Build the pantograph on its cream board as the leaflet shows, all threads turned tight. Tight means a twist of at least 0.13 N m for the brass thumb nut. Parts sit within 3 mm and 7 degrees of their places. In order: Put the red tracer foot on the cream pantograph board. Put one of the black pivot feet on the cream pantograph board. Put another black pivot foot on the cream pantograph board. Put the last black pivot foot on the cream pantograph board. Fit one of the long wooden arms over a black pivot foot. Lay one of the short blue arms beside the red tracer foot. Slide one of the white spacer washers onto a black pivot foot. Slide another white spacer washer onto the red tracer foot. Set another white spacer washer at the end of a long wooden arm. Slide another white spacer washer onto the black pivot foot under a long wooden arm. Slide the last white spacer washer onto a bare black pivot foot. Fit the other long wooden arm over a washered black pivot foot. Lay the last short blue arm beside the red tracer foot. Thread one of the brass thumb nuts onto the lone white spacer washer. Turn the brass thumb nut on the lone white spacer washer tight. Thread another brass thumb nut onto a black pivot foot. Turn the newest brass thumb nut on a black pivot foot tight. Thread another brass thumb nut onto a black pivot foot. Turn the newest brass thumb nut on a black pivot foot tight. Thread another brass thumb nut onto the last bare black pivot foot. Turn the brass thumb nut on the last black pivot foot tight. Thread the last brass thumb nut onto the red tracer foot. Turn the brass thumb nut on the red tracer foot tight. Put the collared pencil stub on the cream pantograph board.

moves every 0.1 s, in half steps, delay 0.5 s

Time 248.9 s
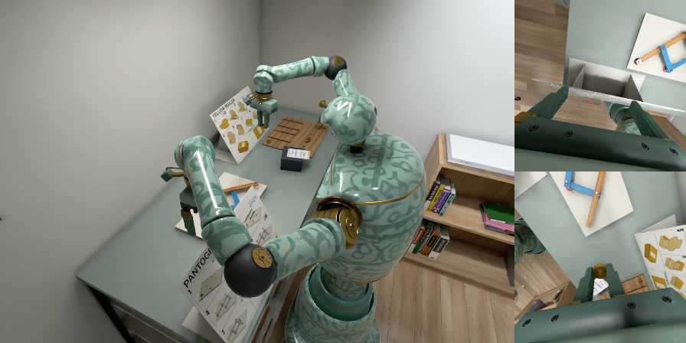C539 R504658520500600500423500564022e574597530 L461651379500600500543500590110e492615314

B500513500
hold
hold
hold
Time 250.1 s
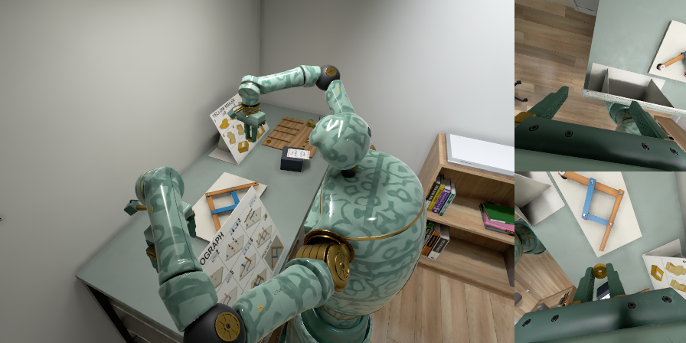C539 R493658497500600501423500564022e564597509 L451651356500600500543500590110e483615294

R466548448500490500500e453526497
R452568427500486500500
R447582417500484500500
R446588415499482503500
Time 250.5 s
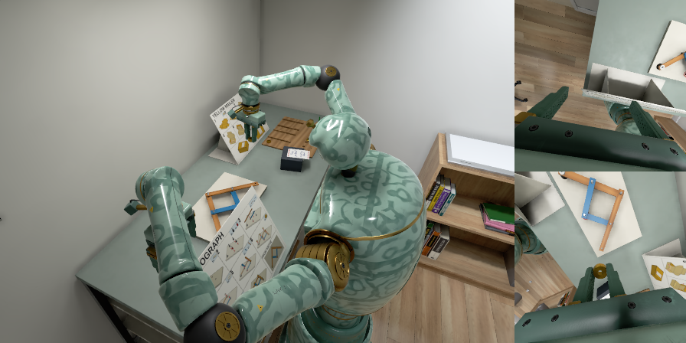C539 R493659496500600501423500563022e564597510 L451651356500600500543500590110e483615294

R446594415499482503500
R445594413499478503500
R448592410499450503500
R455590405499422503500
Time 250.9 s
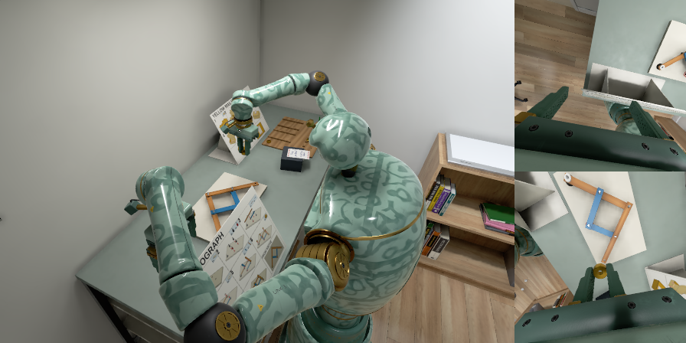C539 R484672483501600501417500556022e550603507 L451651356500600500543500590110e483615294

R468588399499422503500
R476584392498438501500
R478580391500462500500
R478574398501480502500
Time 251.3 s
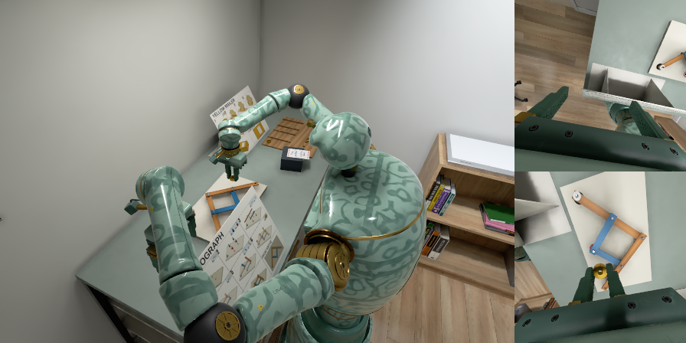C539 R472692465501600501407500537022e533614498 L451651356500600500543500590110e483615294

R480558422
R484538453
R490518478
R497506492
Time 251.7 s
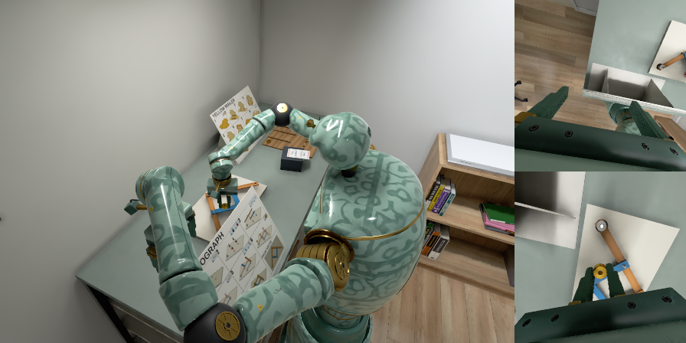C539 R467710443501600500400501493022e519626484 L451651356500600500543500590110e483615294

hold
hold
hold
R501506502
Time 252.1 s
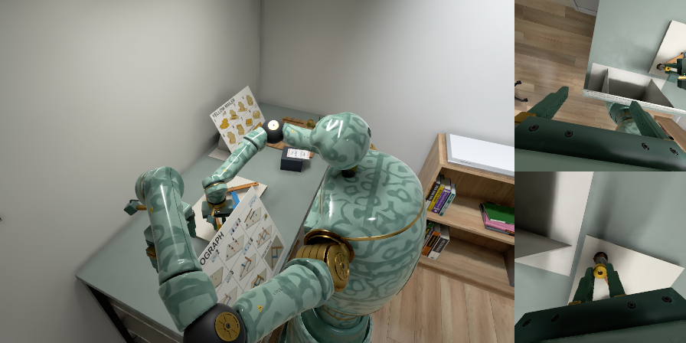C539 R463719431500600500401500489022e514634473 L451651356500600500543500590110e483615294

R501512502
R500512500498500501500
R502508499
R502506499
R502506499
R500504500
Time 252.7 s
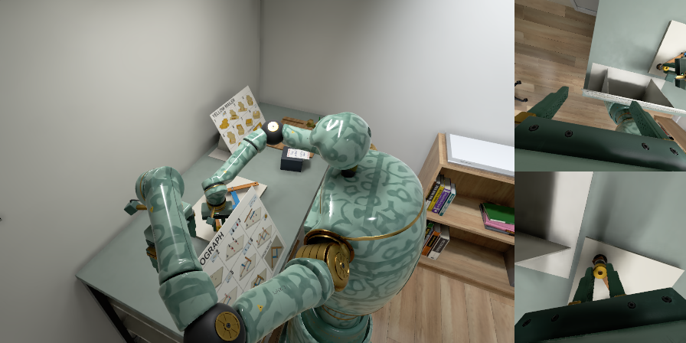C539 R463720431500600500401500489022e514635474 L451651356500600500543500590110e483615294

R500504500
hold
hold
hold
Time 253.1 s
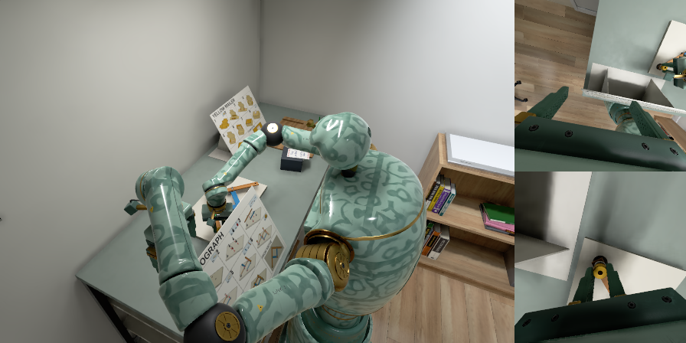C539 R463722431499600500401499489022e514636474 L451651356500600500543500590110e483615294

R500502500500544500500
R501502502500588500500
R501502502500608500500
R501502502500610500500e499496496
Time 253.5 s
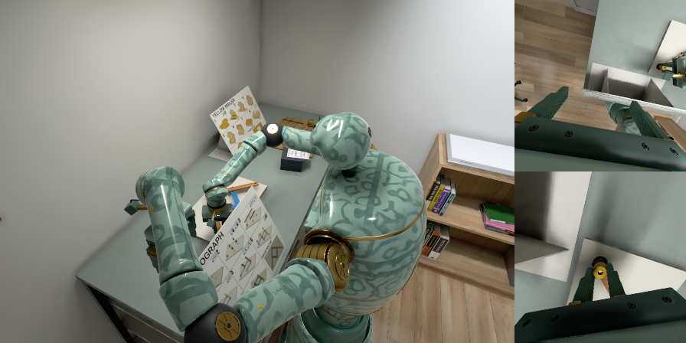C539 R463722431500600500401500489022e514636474 L451651356500600500543500590110e483615294

R500502500500610500500
R500502500500610500500
R500502500500610500500
R501500502500610500500
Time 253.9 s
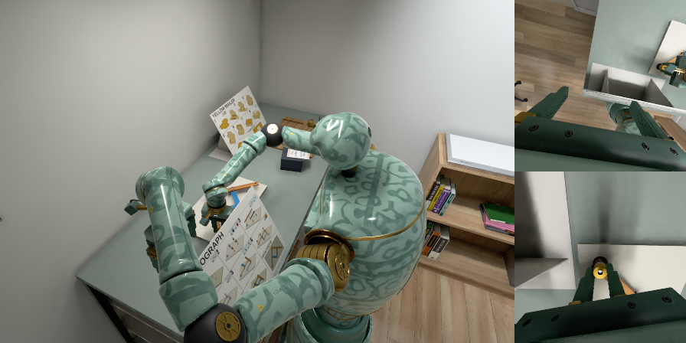C539 R463722431500600500408500538022e514636474 L451651356500600500543500590110e483615294

R501500502500610500500
R500500500499612498500
R500500500499612498500
R500500500500610500500
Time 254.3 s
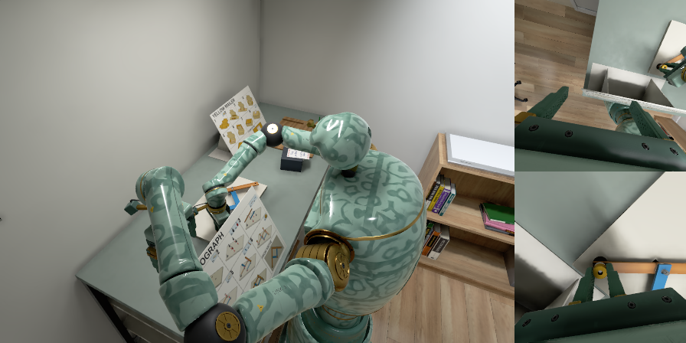C539 R463722431499600500462500593022e514636473 L451651356500600500543500590110e483615294

R500500500500608500500
R500500500500610500500
R500500500500612500500
R500500500500610500500
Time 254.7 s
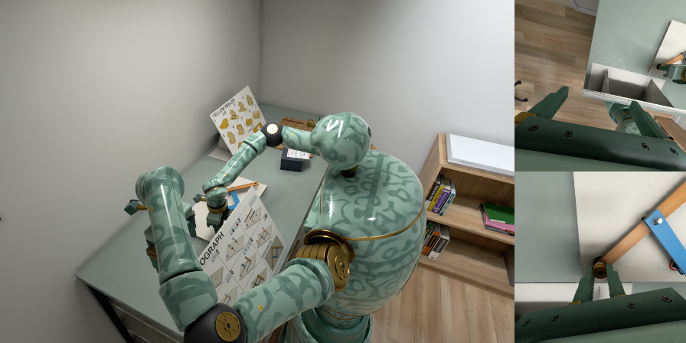C539 R463722431500600500541500591022e514636473 L451651356500600500543500590110e483615294

R500500500500608500500
R500500500500610500500
R500500500500610500500
R500500500500604500500
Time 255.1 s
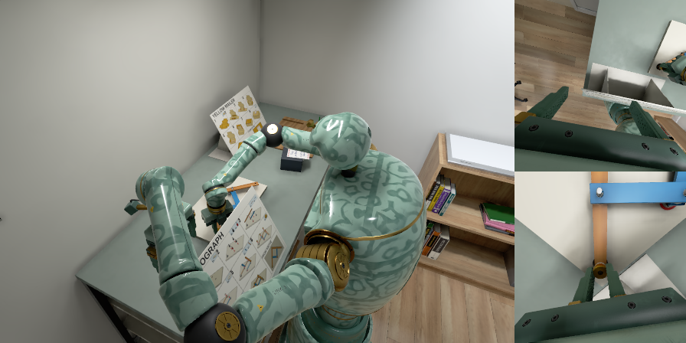C539 R463723431500600500594500535022e514637474 L451651356500600500543500590110e483615294

R500500500500578500500
R500500500500548500510
R500500500500524500508
hold
